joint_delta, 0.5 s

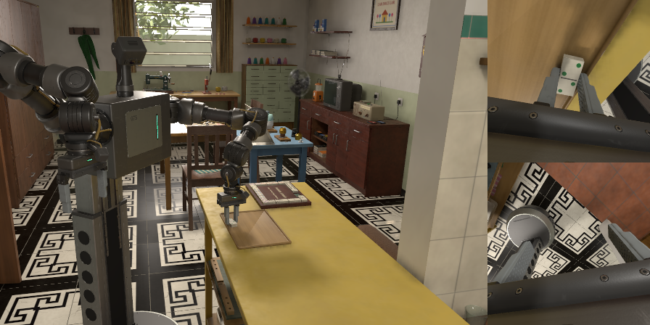R joints -2 128 -1 115 -69 33 121, 353 -541 344, 0 0 -100, 0 -100 0, 110. L joints 85 23 -113 115 -69 -14 -39, 419 166 24, 0 0 -100, -62 -78 0, 28. Torso joints 802. Base. Camera 1114 -1291 734, -39 88 -28, 91 41 2

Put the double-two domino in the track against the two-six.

R501500500500500500500500 L512500505511491511511473 B500500500
